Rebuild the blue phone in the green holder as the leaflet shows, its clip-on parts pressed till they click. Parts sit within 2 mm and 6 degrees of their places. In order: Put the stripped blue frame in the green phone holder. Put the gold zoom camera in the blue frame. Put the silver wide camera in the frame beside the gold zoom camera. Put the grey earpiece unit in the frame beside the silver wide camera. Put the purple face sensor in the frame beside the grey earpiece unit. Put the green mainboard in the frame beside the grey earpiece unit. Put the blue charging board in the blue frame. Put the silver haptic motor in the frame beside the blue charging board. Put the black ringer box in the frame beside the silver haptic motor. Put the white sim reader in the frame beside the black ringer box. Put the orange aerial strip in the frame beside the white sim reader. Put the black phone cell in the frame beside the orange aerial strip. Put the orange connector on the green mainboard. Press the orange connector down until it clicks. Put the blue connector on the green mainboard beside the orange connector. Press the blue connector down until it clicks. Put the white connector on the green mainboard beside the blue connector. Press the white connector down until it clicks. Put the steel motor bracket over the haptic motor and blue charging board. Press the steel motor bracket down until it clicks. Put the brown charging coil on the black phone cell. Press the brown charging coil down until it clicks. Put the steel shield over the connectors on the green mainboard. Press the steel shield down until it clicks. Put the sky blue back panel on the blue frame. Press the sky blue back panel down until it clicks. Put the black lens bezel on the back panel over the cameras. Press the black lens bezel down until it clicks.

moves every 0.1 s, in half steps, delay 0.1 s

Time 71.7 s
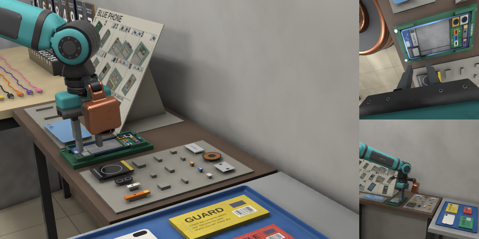C520 R444613529500600500588500547033

R585498385
R585506385500502500500
R581514389
R572520400
R555526423
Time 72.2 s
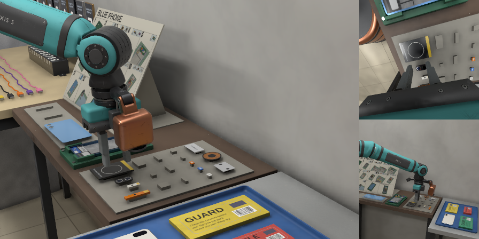C520 R461614506500600501589500546033

R535528448
R518520473
hold
hold
hold
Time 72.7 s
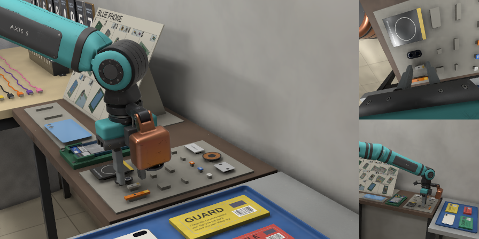C520 R468618497500600500589500546033

hold
R498502500
R498506498
R498510498
R498508500
R498506500
hold
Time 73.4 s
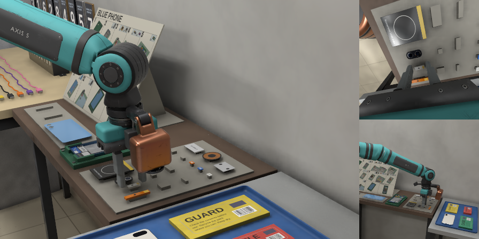C520 R468620497500600500589500546033

hold
R498500500500500500490
hold
hold
R498498500500500500497
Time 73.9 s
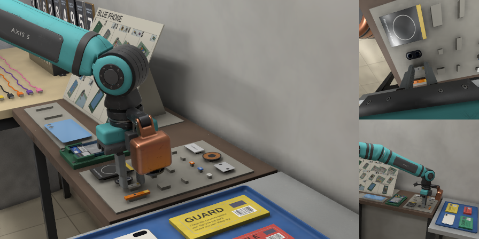C520 R468621497500600500589500546025

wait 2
R498490500
R496482504
R489472515
R478468535
R462468562
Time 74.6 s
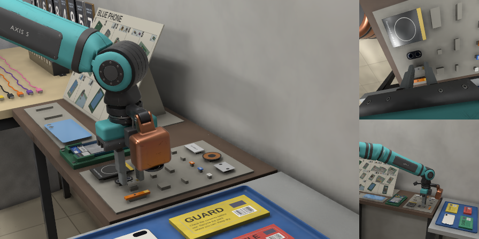C520 R467618498500600500589500546025

R449472587
R440480607
R437484614500498500500
R435490618
R435496616
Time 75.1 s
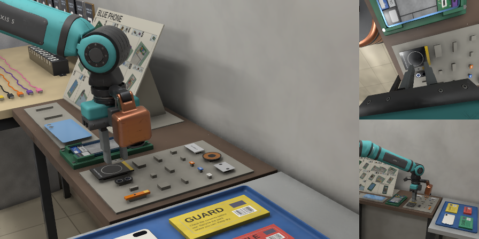C520 R457614516500600500588500547025

R437502612
R442506603
R453512583
R464518560
R478518535
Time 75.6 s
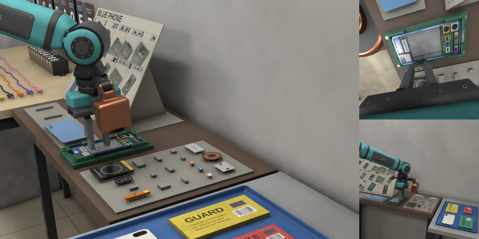C520 R446615537500600499588500547025

R489516517
hold
R496504502
hold
hold
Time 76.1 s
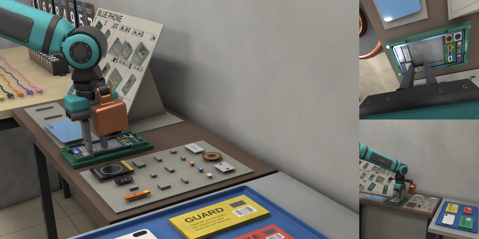C520 R445618540500600500588500547025

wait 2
R498500498
R498502498
R498504498
R498504500500498500504
R498502500
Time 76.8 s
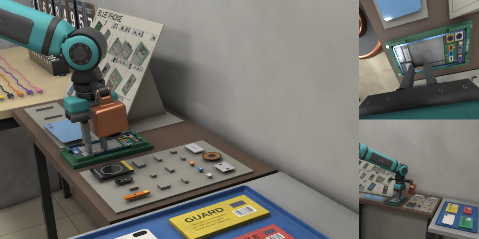C520 R445619540500600500588500547025

hold
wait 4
R498492500
R498484498
R503476488
R512470475500500498529
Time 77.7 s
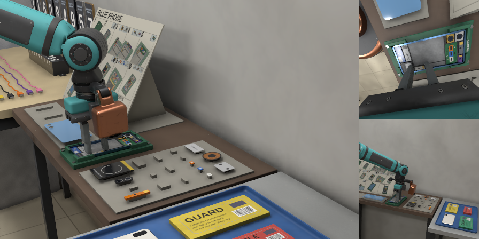C520 R445619540500600500588500548029

R525470443
R541470416
R551476391
R557484379
R559492375
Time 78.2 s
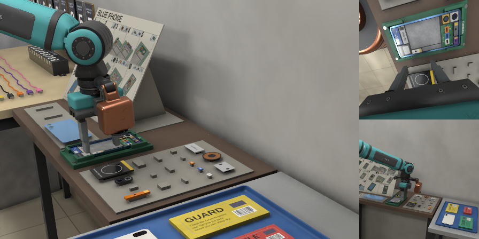C520 R450614528500600500588500548058

R560496373
R560500373
R557506375
R555512383
R548518395
